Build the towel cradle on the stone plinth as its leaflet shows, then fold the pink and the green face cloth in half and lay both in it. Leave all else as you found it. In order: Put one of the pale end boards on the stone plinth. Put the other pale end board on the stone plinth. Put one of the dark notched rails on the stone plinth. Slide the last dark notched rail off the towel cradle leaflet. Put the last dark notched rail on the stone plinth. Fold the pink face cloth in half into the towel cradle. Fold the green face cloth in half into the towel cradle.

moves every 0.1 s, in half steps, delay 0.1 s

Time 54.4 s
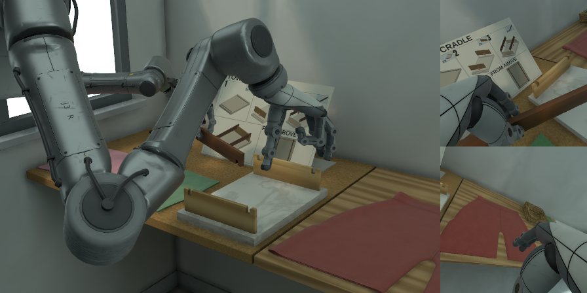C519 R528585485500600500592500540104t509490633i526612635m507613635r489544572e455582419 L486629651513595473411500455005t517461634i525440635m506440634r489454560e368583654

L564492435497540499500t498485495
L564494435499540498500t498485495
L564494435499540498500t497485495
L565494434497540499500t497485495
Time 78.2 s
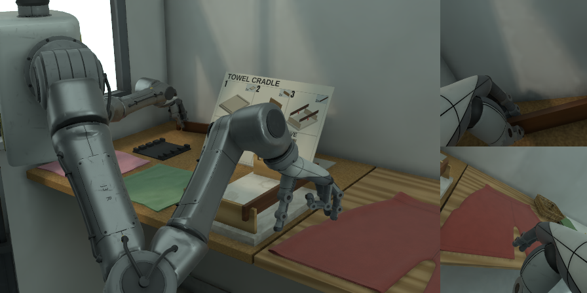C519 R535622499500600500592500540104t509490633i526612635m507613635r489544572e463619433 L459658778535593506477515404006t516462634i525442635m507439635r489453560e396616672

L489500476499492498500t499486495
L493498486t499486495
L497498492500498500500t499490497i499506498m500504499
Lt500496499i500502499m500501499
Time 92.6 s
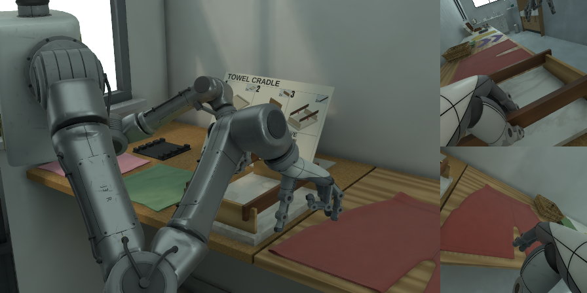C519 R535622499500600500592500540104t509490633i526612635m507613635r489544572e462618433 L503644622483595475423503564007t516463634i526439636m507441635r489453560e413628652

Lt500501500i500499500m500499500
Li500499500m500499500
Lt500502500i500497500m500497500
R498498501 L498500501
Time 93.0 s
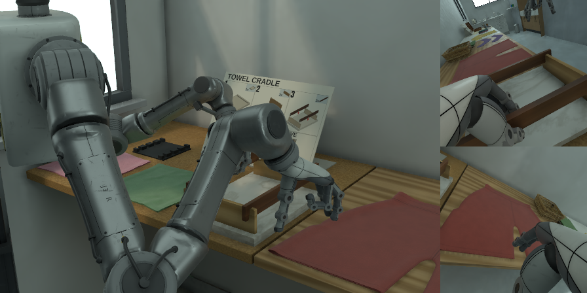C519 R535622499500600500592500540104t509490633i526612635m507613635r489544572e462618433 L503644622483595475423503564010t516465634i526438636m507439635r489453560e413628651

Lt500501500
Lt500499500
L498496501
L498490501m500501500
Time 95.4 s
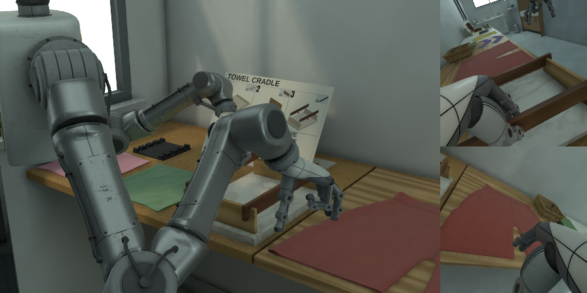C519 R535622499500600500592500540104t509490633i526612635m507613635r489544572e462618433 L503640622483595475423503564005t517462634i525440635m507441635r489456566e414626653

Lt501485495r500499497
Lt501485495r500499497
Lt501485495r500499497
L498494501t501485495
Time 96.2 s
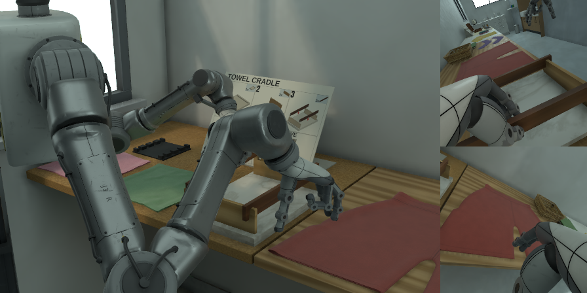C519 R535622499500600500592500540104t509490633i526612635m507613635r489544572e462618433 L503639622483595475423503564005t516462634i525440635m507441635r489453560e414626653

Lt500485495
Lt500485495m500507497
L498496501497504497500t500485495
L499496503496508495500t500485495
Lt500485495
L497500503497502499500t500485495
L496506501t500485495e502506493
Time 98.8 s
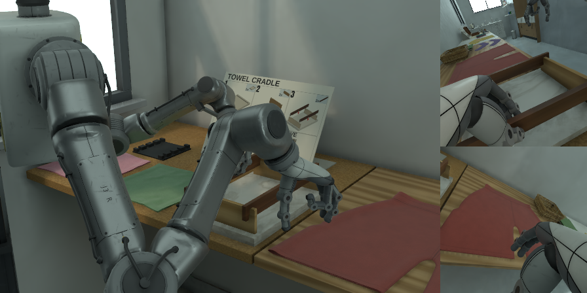C519 R535622499500600500592500540069t512510634i526597635m506594635r489544572e463619433 L504645622481594470425506566011t516465634i526437635m507439635r489453560e414628651

Rt501504500i500489500m500495500 L498500501t499505500i500494500m500492500r500501506
Rt501503500i500494500m500495500 Li500495500
Rt500502500i500495500m500497500 Lt500499500m499498500r500501506
Rt500503500i500499500r500500499 Lt500499500r500501505
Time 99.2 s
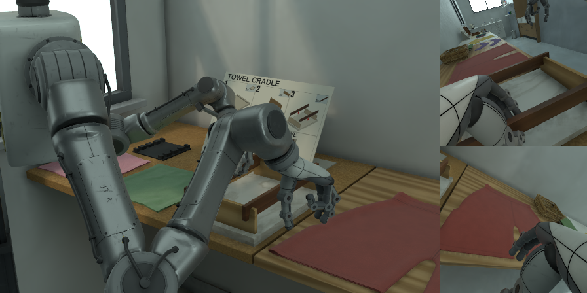C519 R535622499500600500592500540055t513515634i526587635m506586635r489544572e463619433 L504645622481594470425506566022t515469634i526431635m507431635r489455567e414628651

Rt501511499i500494500m500494499r500500497 Lr500502504
Rt500501500i500498500m500499500r500499500
R499498503i500499500r500500501 L498494501r500501501
R510494511 L498470501
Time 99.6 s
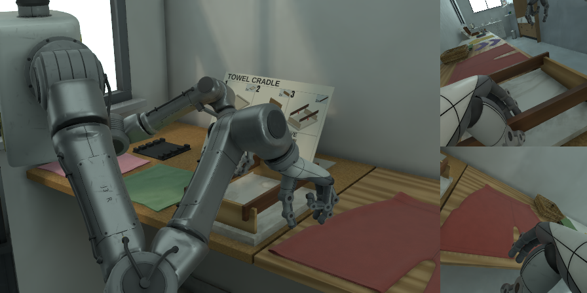C519 R535622499500600500592500540048t513519634i526584635m506584635r489543571e463619433 L504645622481594470425506566022t515468634i526430635m507431635r489457571e414627651

R523492523500498500500 L500444500500498500500t500502500i500498500m500497500
R540490539500496500500t500499500 L509418495502492499500t499506500i500494500m500494500
R549488548500496500500 L522410490504486501500t499509500i500491500m500491500
R558484554500496500500 L538426482507476502500t498510500i500489500m500490500e549482493
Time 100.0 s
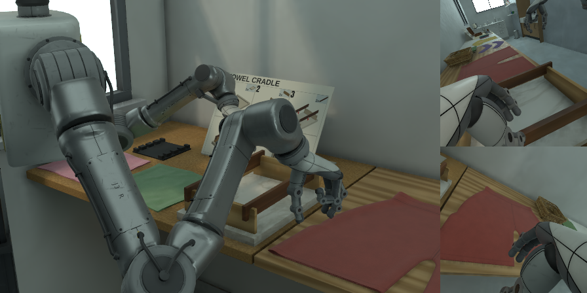C519 R543621506499600500591501542051t513517634i526584635m506584635r489544571e473617438 L506631621483594471422505562032t515474634i526425635m507425635r489457571e419624654

R558484556499496498500 L551454475509468501500t498509500i500490500m500490500e549490478
R558484556501496497500 L556472471509464501500e545496471
R558484556501494497500 L556476471511464500500e545494471
R558484556 L556478471511464500500
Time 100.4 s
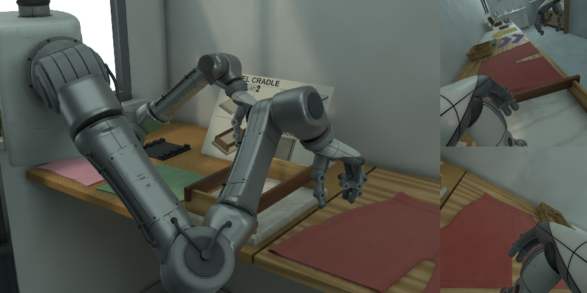C519 R556618517499600500590501544051t513517634i526584635m506584635r489544571e487614448 L518623616488596474409500542051t513482634i526415635m507415635r489457571e428622649

R558484556501496497500 L556480473511462500500
R558484556502496499500 L556480473513462500500
R559484557502494499500 L557480471513462500500
R558484556501494497500 L557480471513464500500
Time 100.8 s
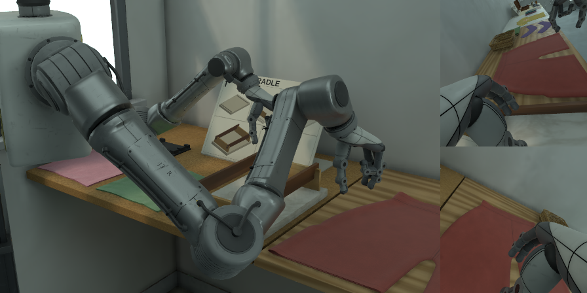C519 R569615528499600500588501547051t513517634i526584635m506584635r489544571e498610459 L530619611494598479401497517051t513483634i526415635m507415635r489457571e438619642

R556486556 L556480471513464500500e554470472
R558484556501496497500 L556478471513464500500e554460485
R558484556499496498500 L556480471513464500500e555452493
R557484558501494497500 L556480471511464500500e558442496
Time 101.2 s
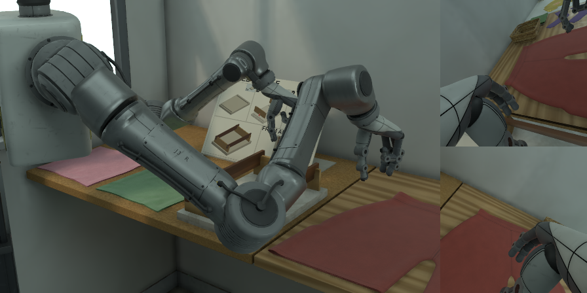C519 R582613539499600500586501550051t513517634i526584635m506584635r489544571e508604471 L542615605497599486401496491051t513483634i526415635m507415635r489457571e450612638

R559484557 L556480473511462500500e559434498
R558484556501496497500 L556478473512462498500e562426495
R556484556501496497500 L556478471512464498500e563420486
R553484553501496497500 L556478471511464500500e563416475
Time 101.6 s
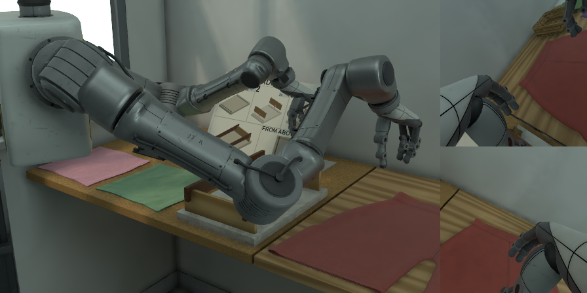C519 R595610551499600500585501553051t513517634i526584635m506584635r489544571e515596483 L555611599500600494407497464051t513483634i526415635m507415635r489457571e462597636

R550486550501496497500 L554480474511466500500e560416466
R540490539 L544482480508472499500e549426470
R525492527501498497500 L529484485506480498500e534444475
R509494514 L513490495504490499500e519466487
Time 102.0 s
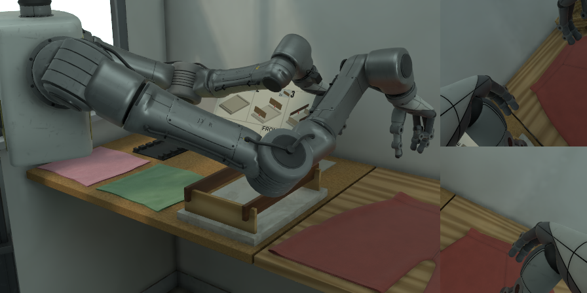C519 R604608559499600500584501555051t513517634i526584635m506584635r489544571e520589493 L565608594500600500416499446051t513483634i526415635m507415635r489457571e472582630

L502494499
R496498499499500498500
hold
R498498501
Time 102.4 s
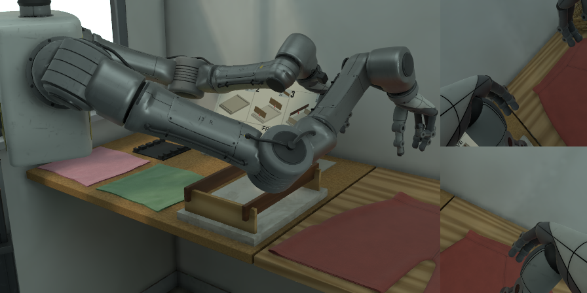C519 R604608559500600500583500555051t513517634i526584635m506584635r489544571e520589493 L565608594500600501417500445051t513483634i526415635m507415635r489457571e473580630

B500499503
B499497509
B498495516
B498493523
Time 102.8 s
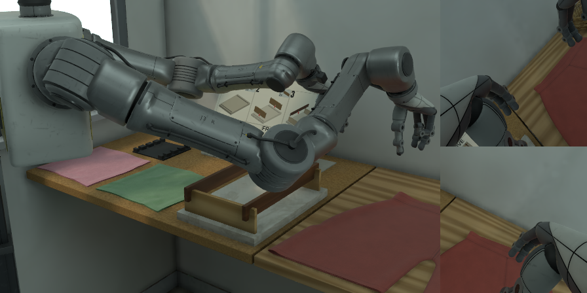C519 R604608563500600500582500557051t513517634i526584635m506584635r489544571e521589495 L564608597500600501418500443051t513483634i526415635m507415635r489457571e471580631

B497492530
B496489537
R496498501 B495487543
B495485549
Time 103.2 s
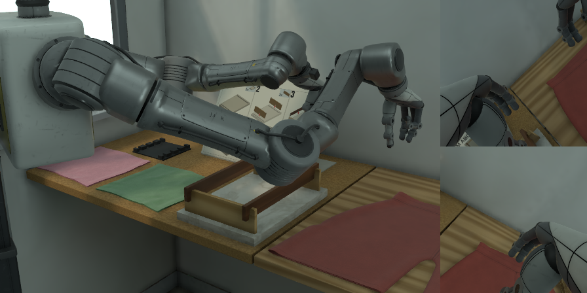C519 R601608581500600500576500565051t513517634i526584635m506584635r489544571e525589504 L558608610500600500424500435051t513483634i526415635m507415635r489457571e461580634

B495484554
B494482559
B494480565
B494479570
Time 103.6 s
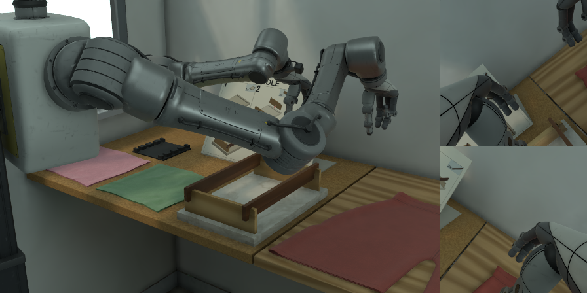C519 R592608608500600500564500577051t513517634i526584635m506584635r489544571e530589520 L545608630500600500436500423051t513483634i526415635m507415635r489457571e446580637

B493478574
B492477577
B492476580
B493475584
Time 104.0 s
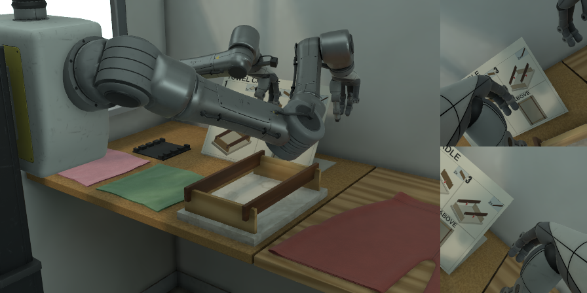C519 R574608641500600500546500589051t513517634i526584635m506584635r489544571e533589541 L523608652500600500454500411051t513483634i526415635m507415635r489457571e424580637

B493474587
B492473588
B492473589
B492473589
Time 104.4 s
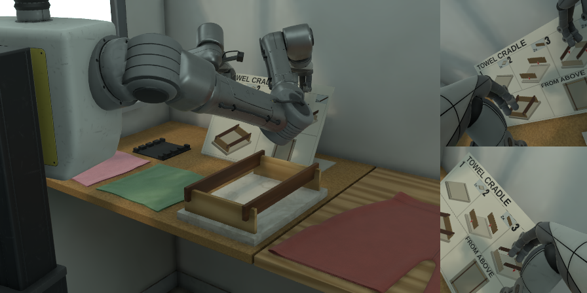C519 R545608673500600500522500598051t513517634i526584635m506584635r489544571e530589566 L492608671500600500478500402051t513483634i526415635m507415635r489457571e401580632

B492473589
B492473590
B492473588
B492474586
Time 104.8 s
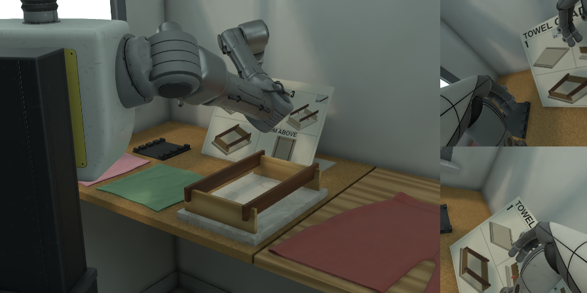C519 R508608697500600500496500600051t513517634i526584635m506584635r489544571e520589590 L458608681500600500504500400051t513483634i526415635m507415635r489457571e379580620

B492474584
B493475582
B493476580
B493478575
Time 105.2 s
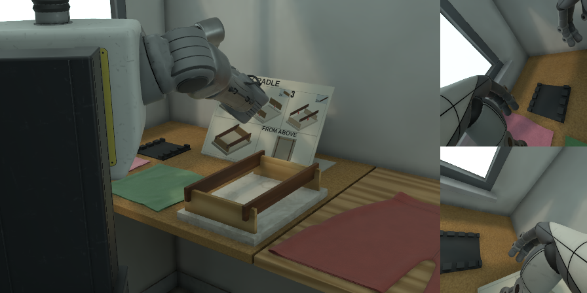C519 R470608709500600500473500596051t513517634i526584635m506584635r489544571e507589609 L424608683500600500527500404051t513483634i526415635m507415635r489457571e362580605

B493479571
B493480567
B494481562
B495483556
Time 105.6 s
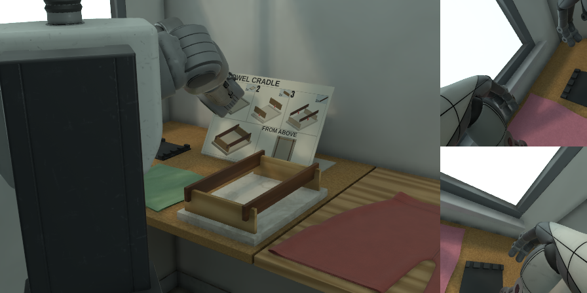C519 R436608713500600500455500589051t513517634i526584635m506584635r489544571e492589621 L397608678500600500545500411051t513483634i526415635m507415635r489457571e351580590

B495485551
B495487545
B496488538
B497490532
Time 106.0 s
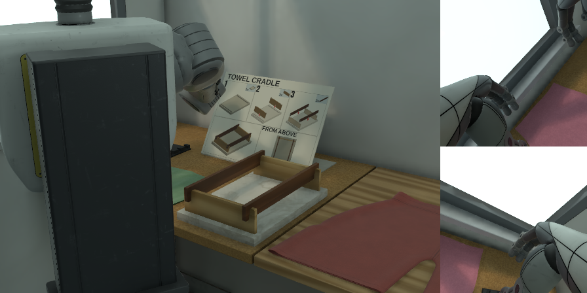C519 R413608712500600500443500582051t513517634i526584635m506584635r489544571e481589628 L379608672500600500557500418051t513483634i526415635m507415635r489457571e345580578

B497492526
B498495519
B499497512
hold
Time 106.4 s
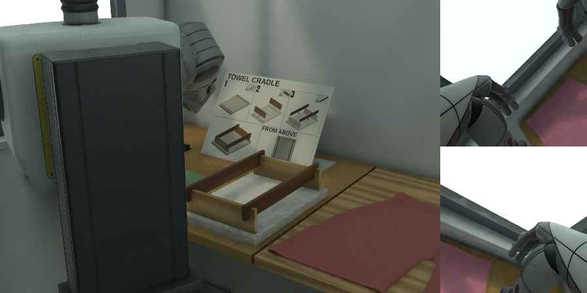C519 R403608710500600500439500579051t513517634i526584635m506584635r489544571e476589631 L372608668500600500561500421051t513483634i526415635m507415635r489457571e343580573

hold
hold
R503520497 L501520497
R503546497 L503546497
